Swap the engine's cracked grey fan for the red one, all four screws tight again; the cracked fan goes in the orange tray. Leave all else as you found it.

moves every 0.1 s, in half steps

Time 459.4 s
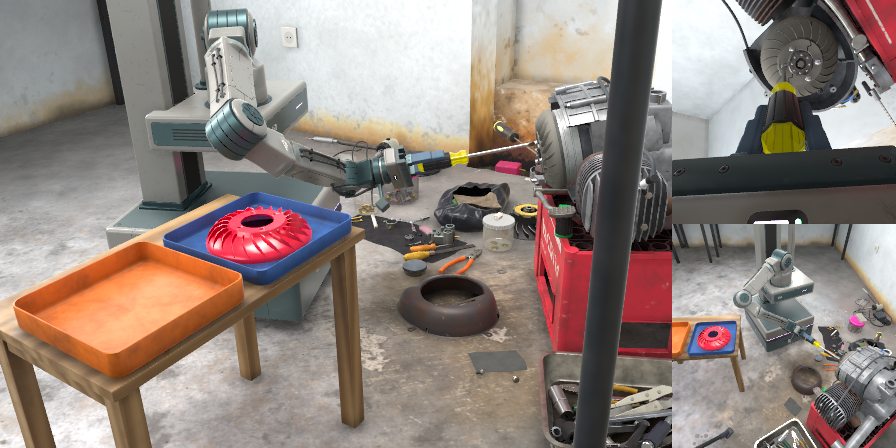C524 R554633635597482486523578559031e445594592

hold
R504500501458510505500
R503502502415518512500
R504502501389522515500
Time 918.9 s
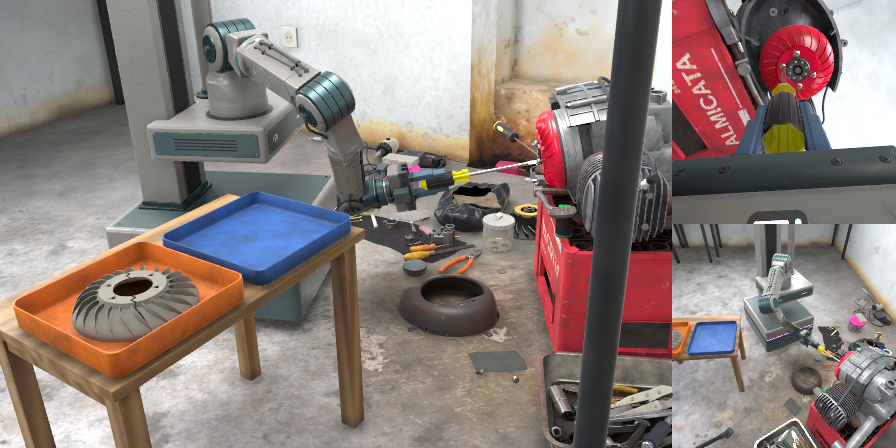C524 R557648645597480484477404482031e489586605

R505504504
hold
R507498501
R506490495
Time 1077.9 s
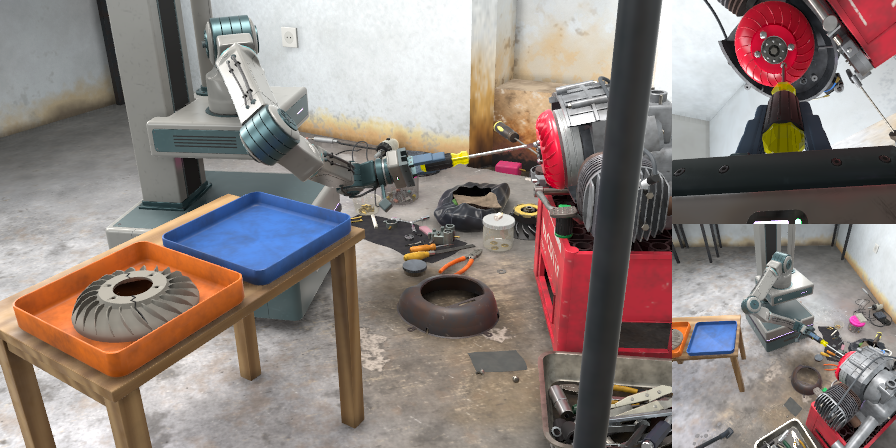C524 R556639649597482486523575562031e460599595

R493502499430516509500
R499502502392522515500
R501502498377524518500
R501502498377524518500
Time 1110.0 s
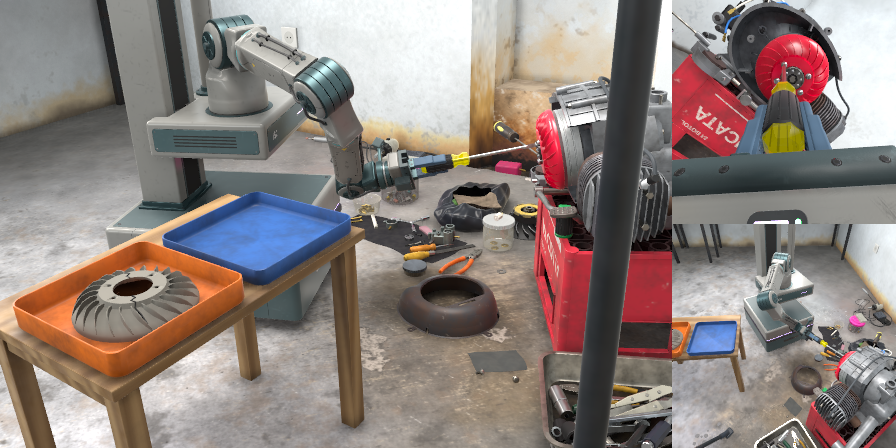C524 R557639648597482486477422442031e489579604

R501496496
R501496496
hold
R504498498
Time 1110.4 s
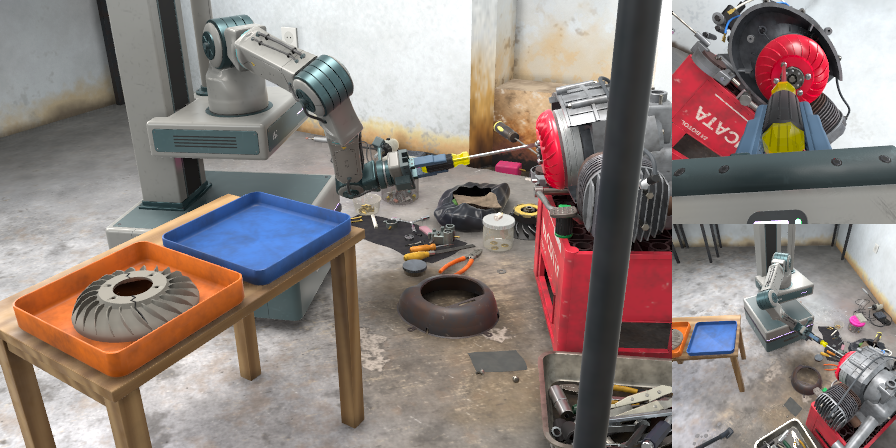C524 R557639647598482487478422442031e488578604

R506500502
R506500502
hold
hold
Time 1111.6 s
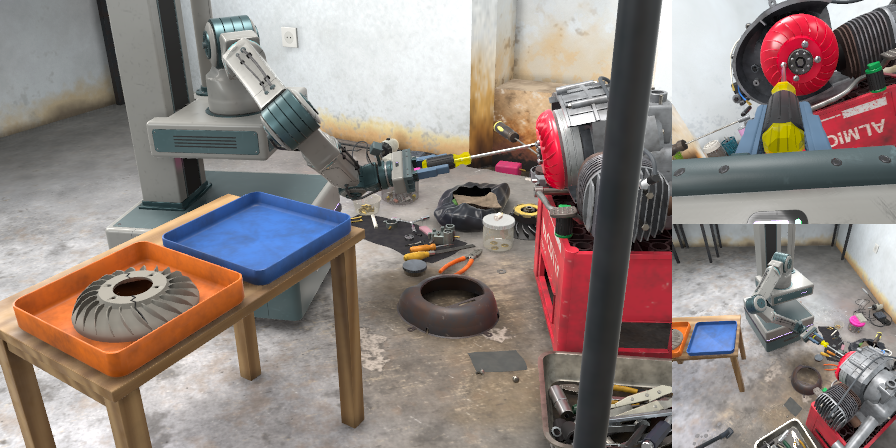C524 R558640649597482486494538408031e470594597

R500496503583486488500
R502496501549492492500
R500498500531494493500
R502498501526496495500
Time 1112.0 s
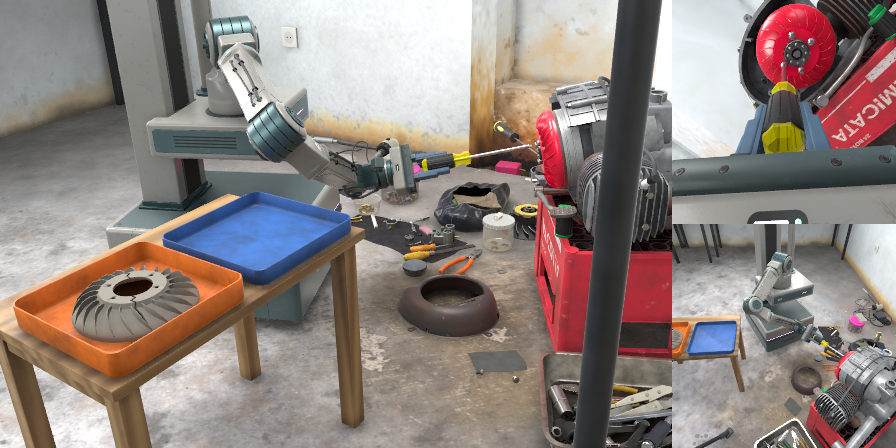C524 R558640649597482486504574433031e464598596

R502498501526496495500
R502498501526496495500
R501498498526494495500e500498500
R500498500526494495500e513488500
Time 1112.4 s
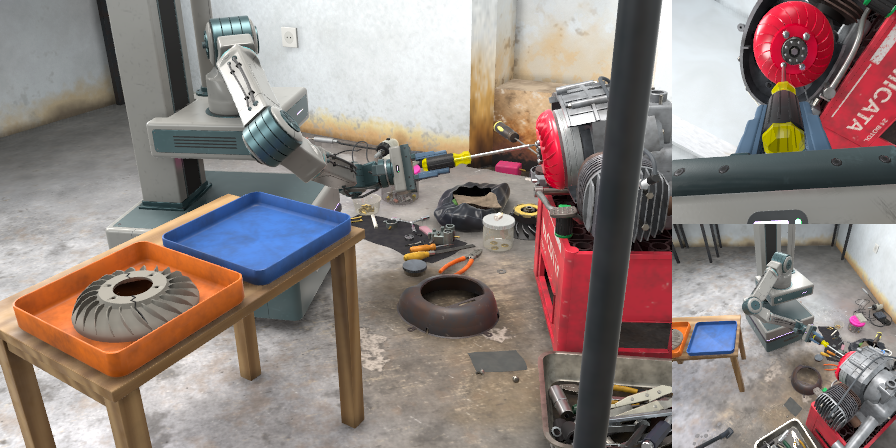C524 R558639650597482486508585448031e462600596

R500498500526496495500
R502498501526496495500
R501498498526496495500
R501498498526494495500
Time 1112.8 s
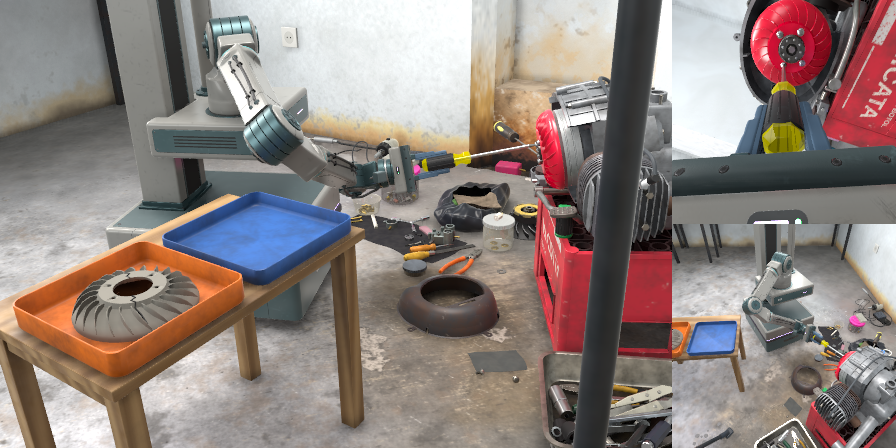C524 R558639650597482486512593465031e462600596

R500498500526496495500
R502498501526496495500e507496501
R500498500526496495500e520484500
R501498498526496495500
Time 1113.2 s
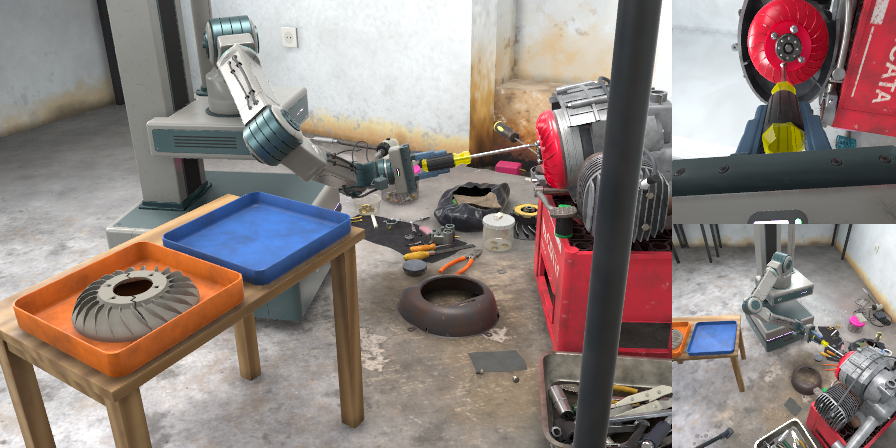C524 R558639650597482486516597483031e463599596

R501496498526496495500
R501496498526496495500
R501496498526496495500
R501498498526496495500
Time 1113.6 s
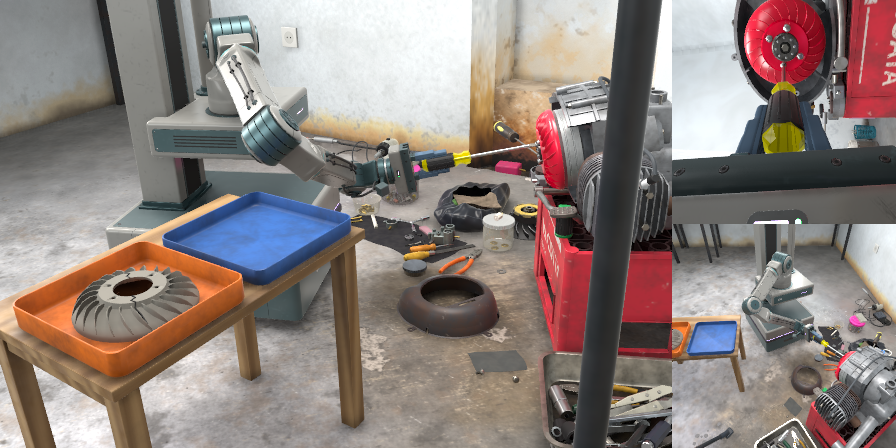C524 R558639650597482486518598502031e461600596

R501498498526496495500e507496501
R501498498526496495500e520486500
R500498500526496495500
R501498498526496495500
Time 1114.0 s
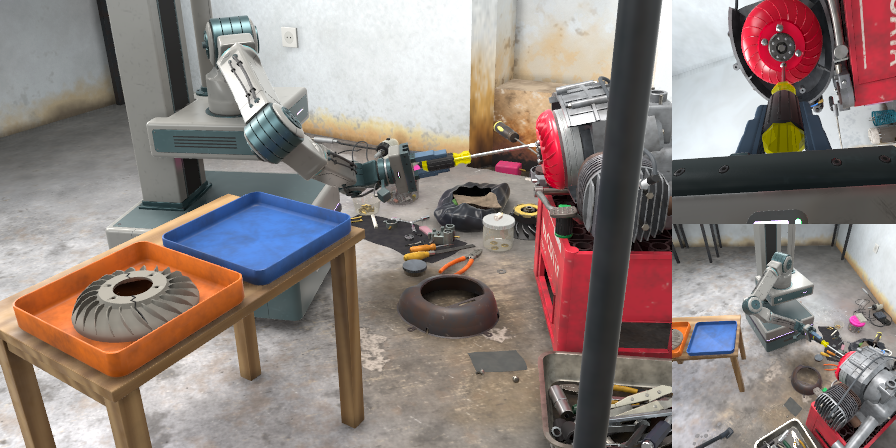C524 R558639650597482486521596521031e462599596

R501496498526496495500
R501498498526496495500
R501498498526496495500
R501498498526496495500e506498502
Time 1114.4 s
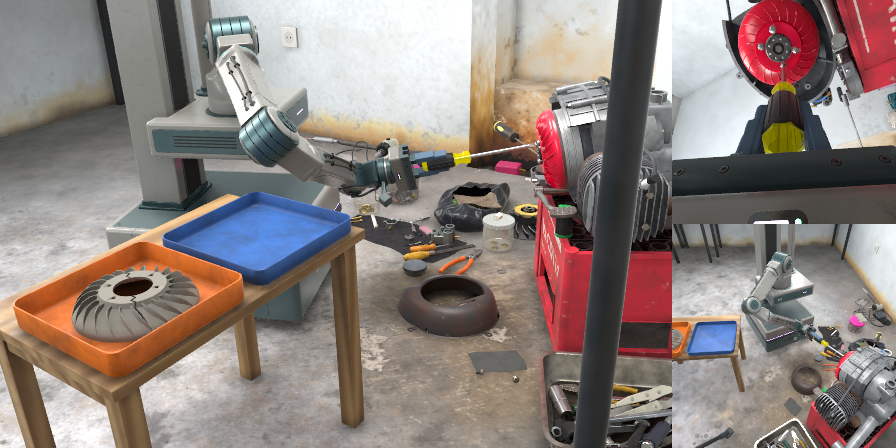C524 R558638649597482486522589539031e460601596

R501496498526496495500e520484500
R501498498526496495500
R501498498528496494500
R501498498526496495500
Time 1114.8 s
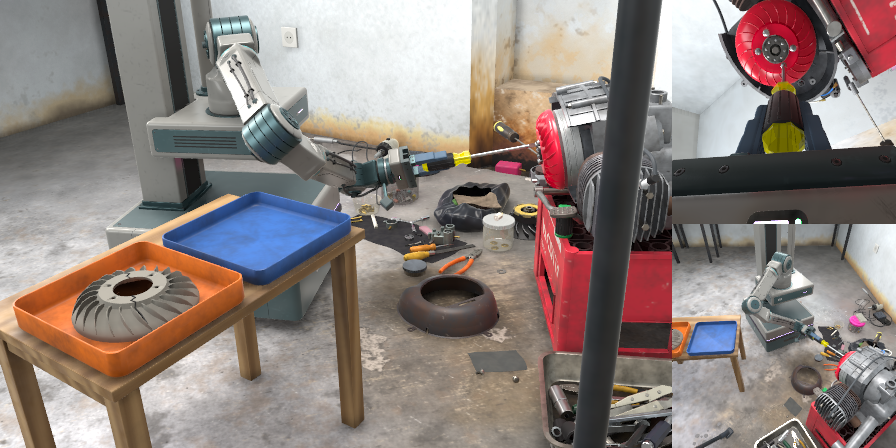C524 R558638649597482486523580556031e461599596

hold
R501498498507500498500
hold
hold
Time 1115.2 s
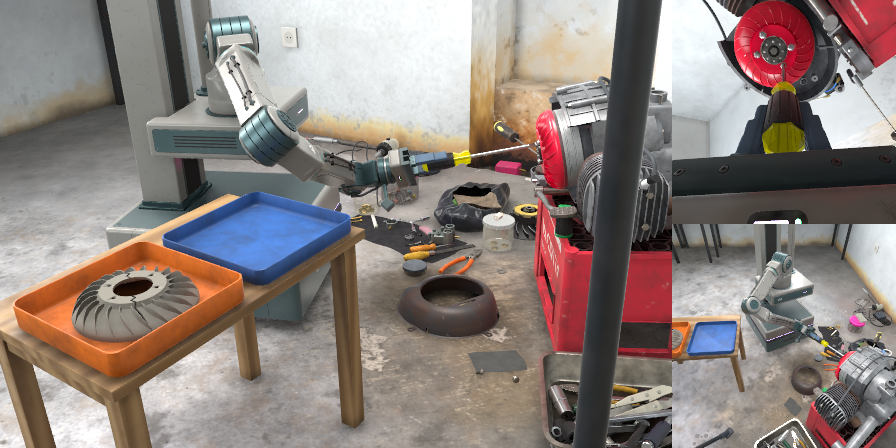C524 R558638649597482486523575562031e460600596

R493500499
R487500500490504500500
R487502500451512505500
R496502499409518513500
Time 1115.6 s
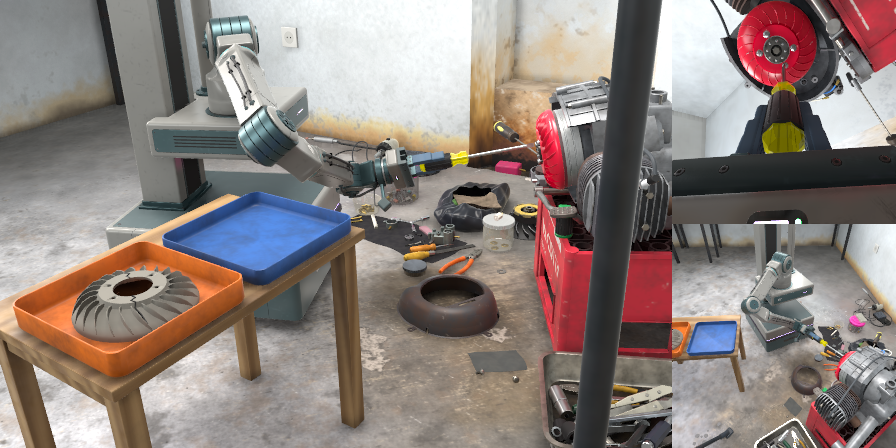C524 R556638649597481485524582552031e461599595

R501502498382522518500
R502502497377524518500e567448509
R501502496375524517500
R501502496375524517500
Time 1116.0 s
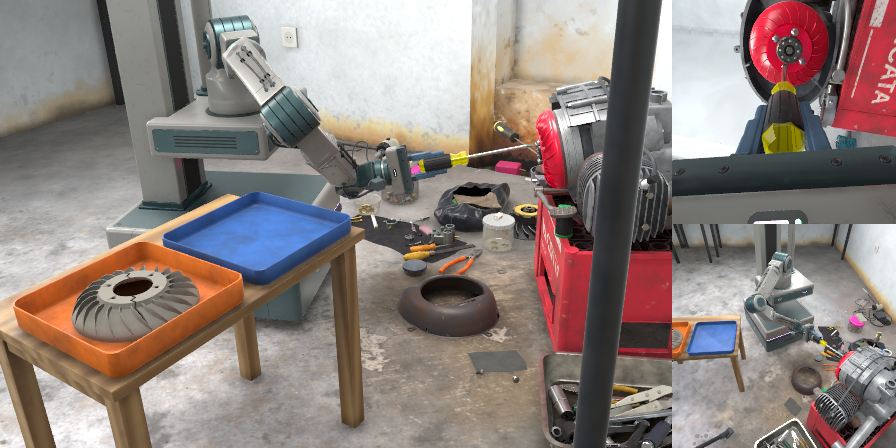C524 R556639648597481486514594470031e473590597

R502502494377526518500
R502502497377526518500
R502500497377524518500
R502500497376524520500e546466523
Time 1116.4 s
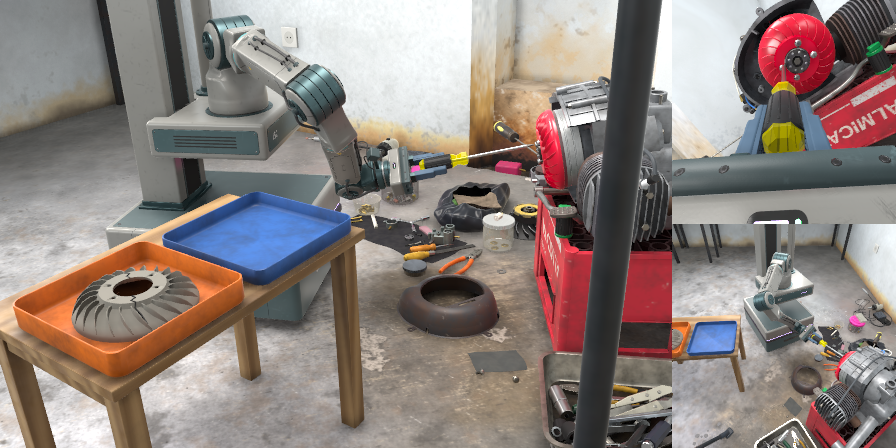C524 R556639648597481486494539408031e486581602

R502500497375524517500e528484516
R498500499375524517500e514492508
R500500500375524517500e509494505
R500498500382524518500e498500499
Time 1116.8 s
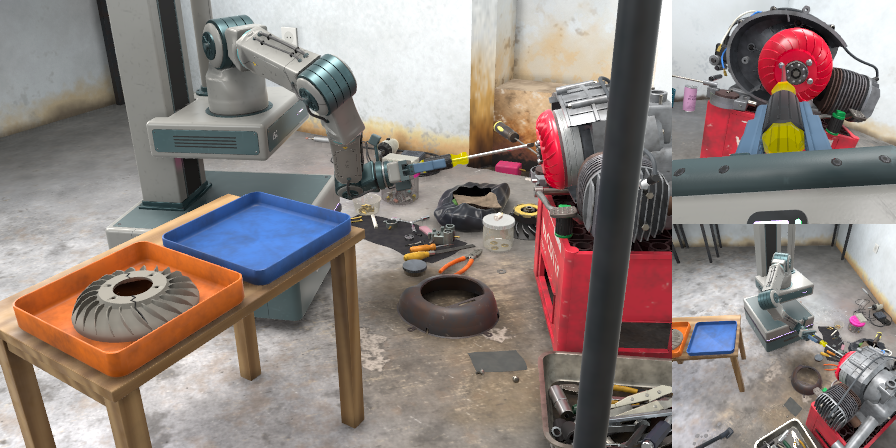C524 R556639647597482486479454414031e490578605

R503500500415516512500e489508494
R504498501454508507500e481508488
R504500501482504501500
R503500502
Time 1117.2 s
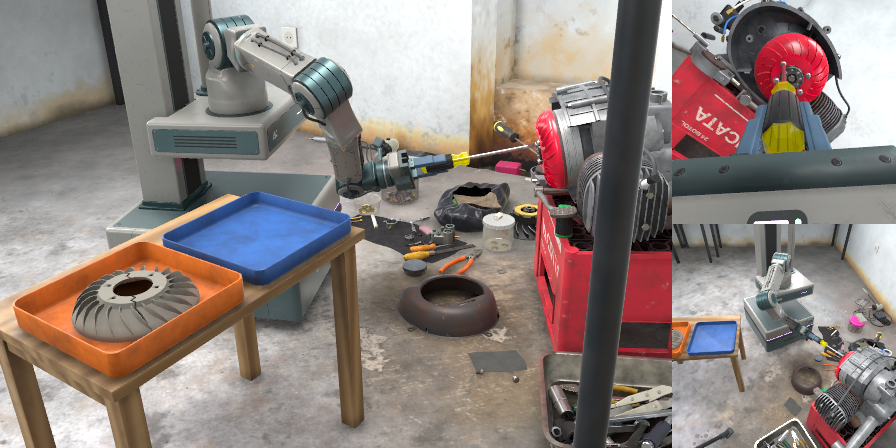C524 R557639647597482485477422441031e488579604

hold
R502500504
R502500504
R504502505
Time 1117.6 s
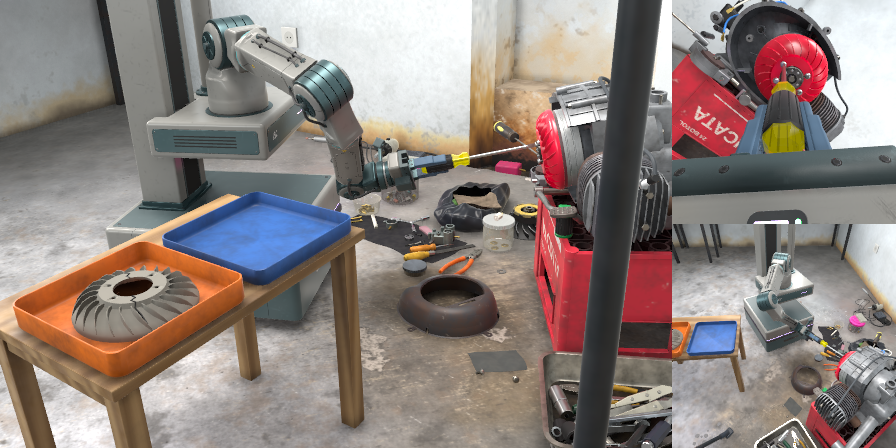C524 R557640648597481485476422442031e488580604

hold
R503500502
R506496499
R506494495
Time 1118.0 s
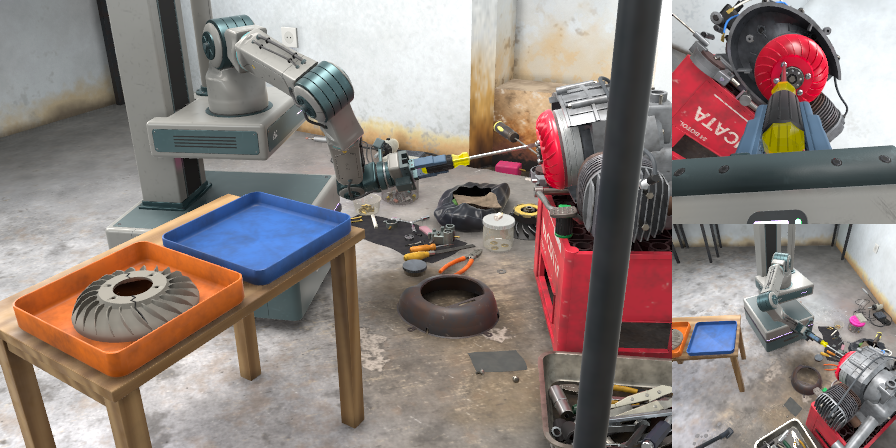C524 R557640648597481484475422442031e489581604

hold
R508496496
R508496499500500500500
hold
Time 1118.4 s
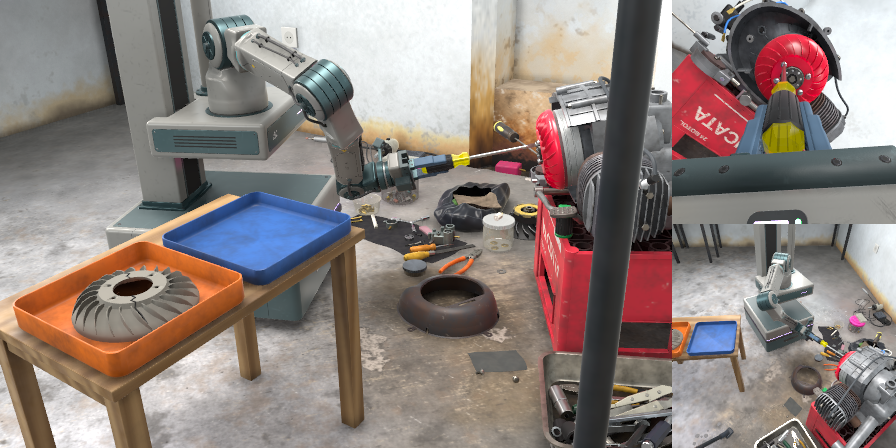C524 R557640648597481485476422442031e488580604

hold
R506498499
R503500500
R503502502
hold
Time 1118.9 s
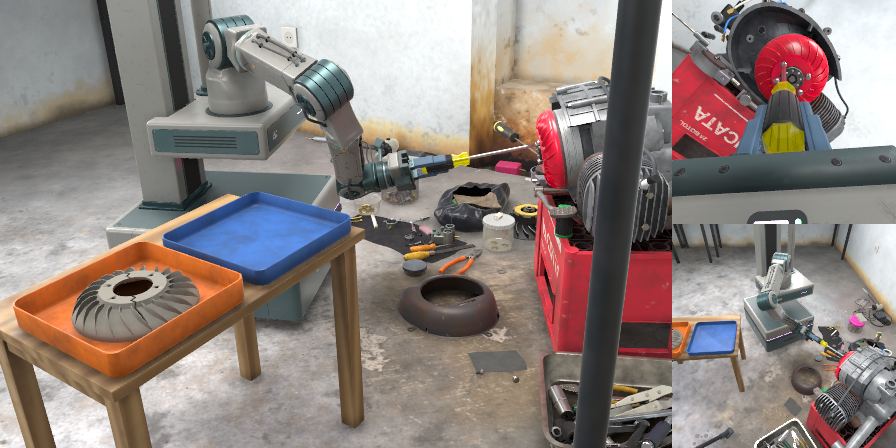C524 R557640648597481485476422442031e489580604

R502500504
R502500504
R502502504
R502502504
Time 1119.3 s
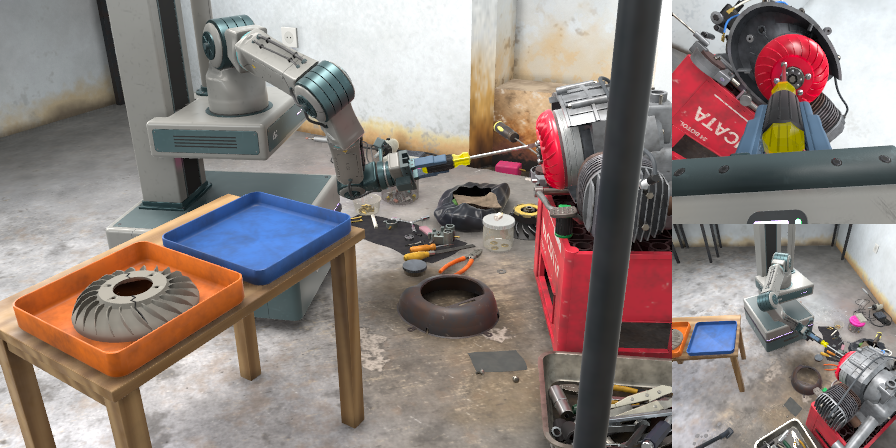C524 R557640648597481484475422442031e489581605

R504498498
R505494494
hold
hold
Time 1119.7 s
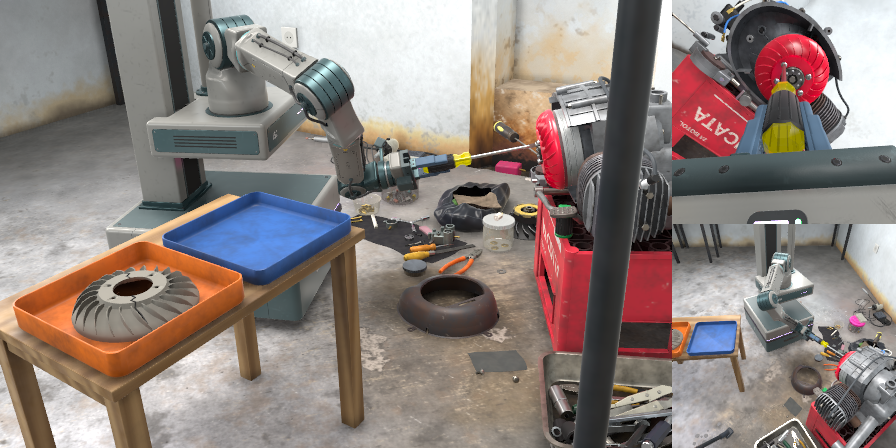C524 R558639648597482485477422442031e489580604

hold
R501498498511498499500
R501498498522496497500e485506491
R501498498528494496500
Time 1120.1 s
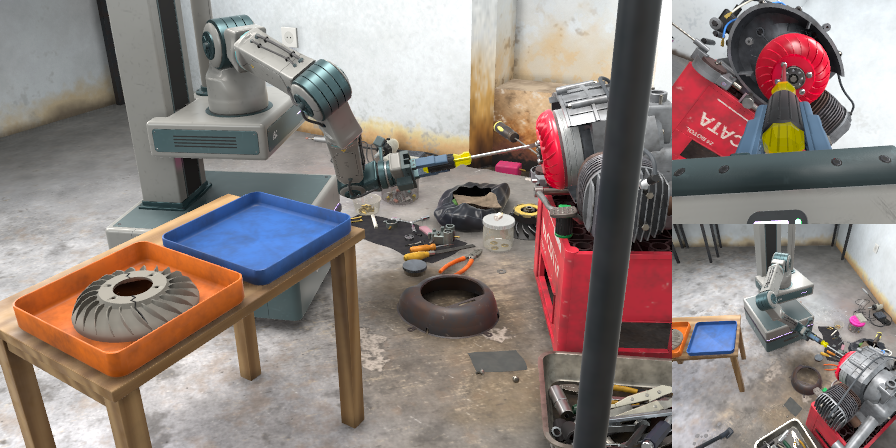C524 R558639648597482486477428434031e487580603

R503500500528494494500
R502500501528496494500
R502500501529496495500
R502498501528494496500
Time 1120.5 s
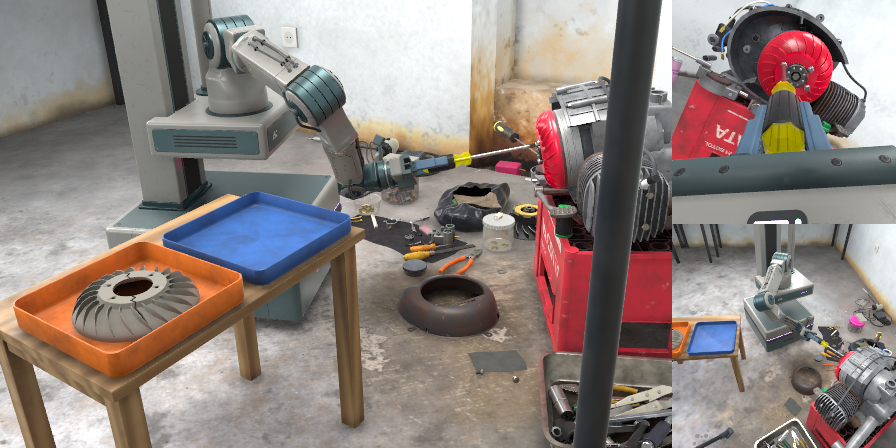C524 R558640648597482486478443421031e485582602

R503498500526494495500
R502500501526496495500e482514491
R502500501529496495500
R502500501529496495500
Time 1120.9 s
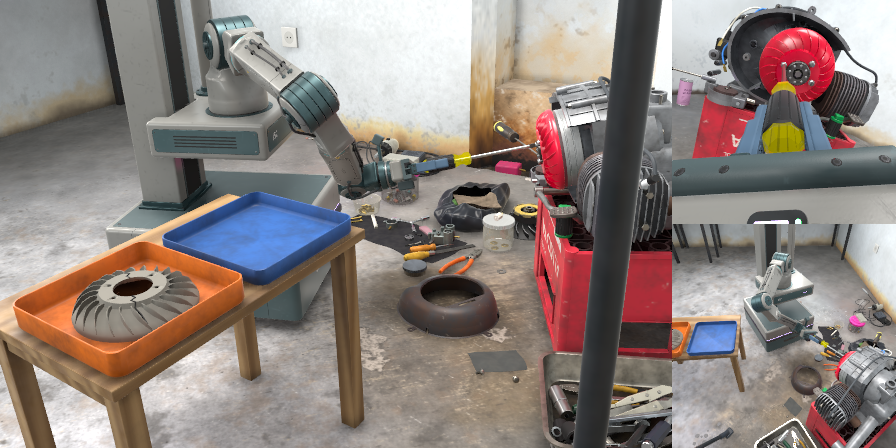C524 R558640648597482486479460411031e481585600

R501498498526494495500
R501498498526494495500
R502498501528496496500
R503500502529496495500
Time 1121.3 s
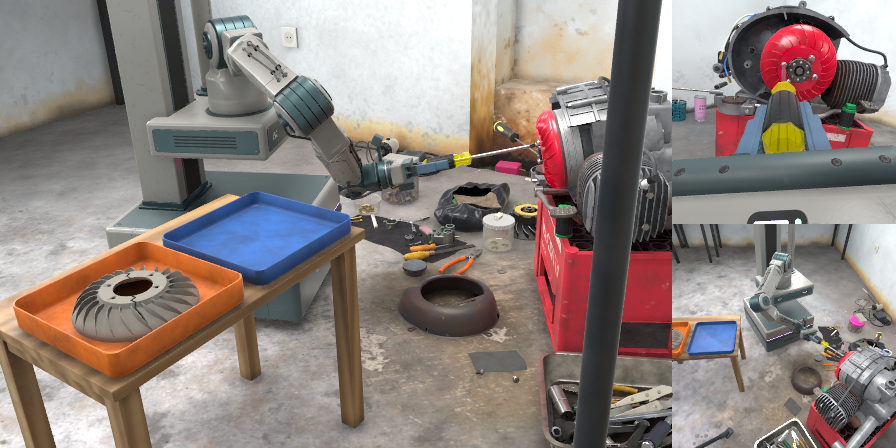C524 R558640648597482486482479404031e478587599

R502500501528496494500
R503498500526496495500
R502498501526496495500
R503498500528496494500
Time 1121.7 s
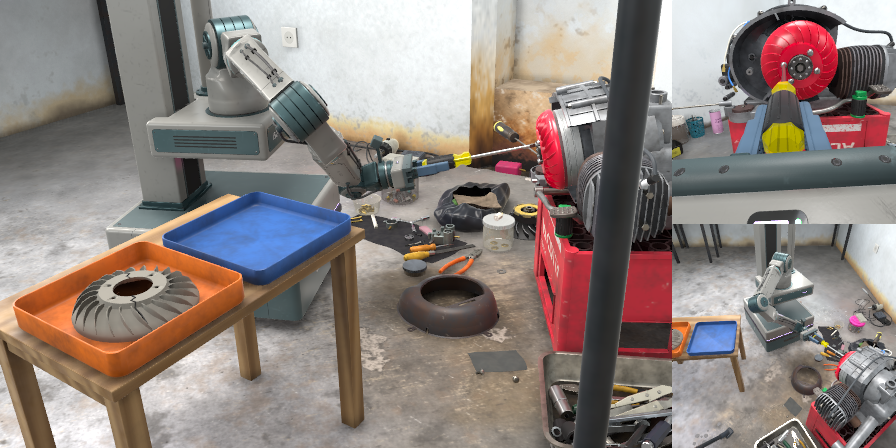C524 R558640649597482486485498401031e476589598

R503498500528494494500
R501498498528494496500e479512494
R502498501528496496500
R502498501528496494500
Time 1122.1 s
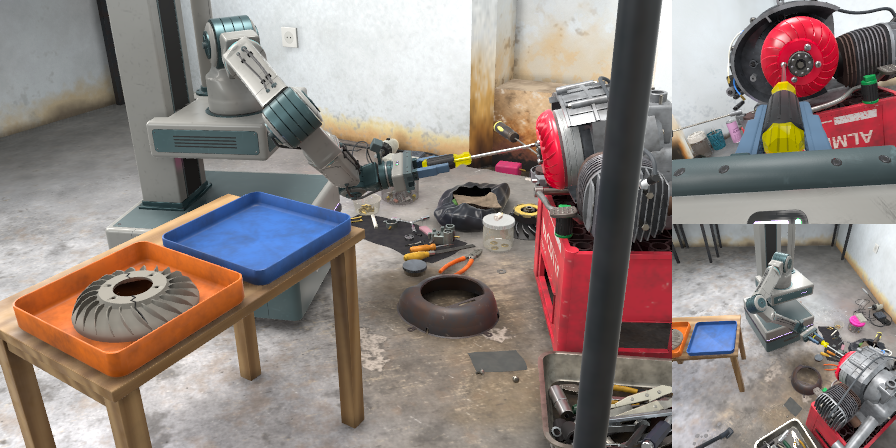C524 R558640649597482486489518402031e472591597

R502498501528496494500
R503498500526496495500
R502498501526496495500
R501498498528496494500
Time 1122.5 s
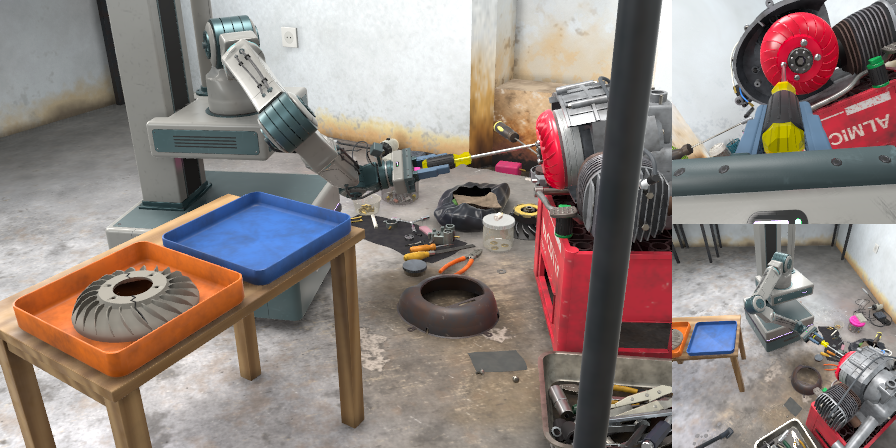C524 R558640649597482486493536407031e470594597

R501498498529496495500
R501498498529496495500
R502498501526496495500
R503498500526496495500
